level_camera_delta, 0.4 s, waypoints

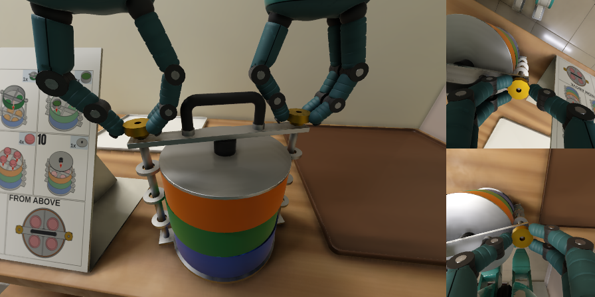R 87 65 206, 5 100 -1, 100 -5 1, 19, tips 0 -18 145, 12 18 146, -12 17 147. L -89 65 171, 4 100 2, -95 5 -30, 19, tips 0 18 145, 12 -18 146, -12 -19 146. Base. Head -1 30. Camera 260, 0 50 87, 100 0 0

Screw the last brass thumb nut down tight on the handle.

R501494500499466510502t500498500i500502500m500502500 L500501499500500500485t500491497i500505498m500507498
